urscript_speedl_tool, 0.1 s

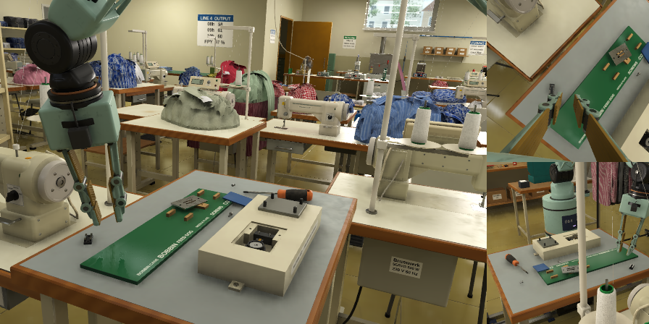R -266 337 751, 11 97 20, 97 -15 19, 32. Base. Camera 417, 2 28 96, 100 -5 0

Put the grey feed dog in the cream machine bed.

speedl(in_tool([0.059, -0.109, 0.036, 0.29, -0.42, -0.10]), a=5)
rq_move(208)
set_base([0.000, 0.000, 0.00])
